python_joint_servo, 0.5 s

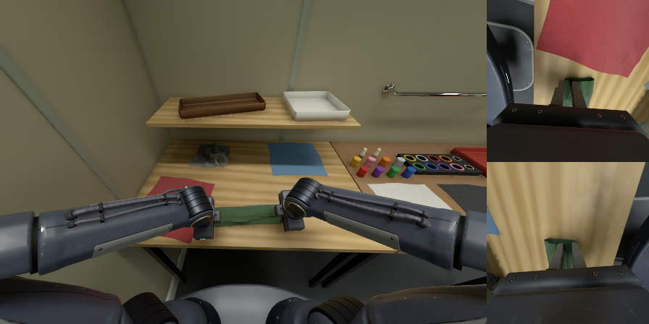R joints -17 1 11 130 -36 46 -45, 344 -138 31, 31 2 -95, -95 -6 -31, 16. L joints -29 3 8 132 -38 50 -26, 321 111 29, 31 2 -95, 95 6 31, 14. Torso joints 309. Base. Head 0 42. Camera 55 0 550, 74 0 -67, 0 -100 0
right.servo_j([-0.295, 0.020, 0.188, 2.269, -0.621, 0.810, -0.782])
right.gripper.move(0.016)
left.servo_j([-0.512, 0.049, 0.137, 2.296, -0.658, 0.869, -0.461])
left.gripper.move(0.014)
torso.move(0.309)
base.move(0.000, 0.000, 0.000)
head.move(-0.001, 0.735)

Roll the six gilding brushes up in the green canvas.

right.servo_j([-0.284, 0.051, 0.184, 2.219, -0.506, 0.918, -0.880])
left.servo_j([-0.484, 0.081, 0.129, 2.234, -0.512, 0.952, -0.598])
head.move(-0.001, 0.736)
